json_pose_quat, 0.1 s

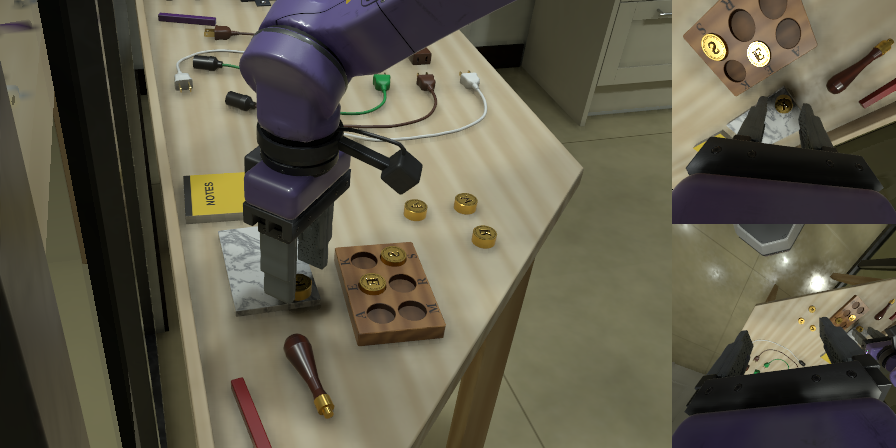R 423 25 289, 0 0 -100, 0 100 0, 94. L 616 298 36, 0 0 -100, 0 100 0, 45. Camera 334 753 504, 37 -70 -61, -86 -51 5
{"right": {"position": [0.423, 0.025, 0.289], "rotation": [0.000, 0.000, -1.000, 0.000], "gripper": 0.094}, "left": {"position": [0.616, 0.298, 0.036], "rotation": [0.000, 0.000, -1.000, 0.000], "gripper": 0.045}}

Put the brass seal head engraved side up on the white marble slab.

{"left": {"position": [0.616, 0.298, 0.024], "rotation": [-0.001, -0.001, -1.000, 0.000]}}
